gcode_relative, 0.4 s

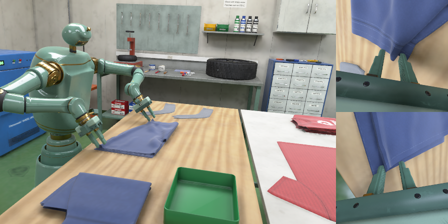R 449 -367 33, 56 7 -82, 83 -4 56, 29. L 570 92 35, 61 1 -79, -79 -1 -61, 29. Base. Camera 951 -1411 525, -17 94 -28, 98 20 5

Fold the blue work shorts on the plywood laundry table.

T1 G91 G1 X-7.6 Y-1.7 Z9.2 A0.1 B0.9 C0.1 S29.7
T2 G91 G1 X-11.2 Y3.4 Z10.8 A0.1 B0.5 C0.8 S34.3
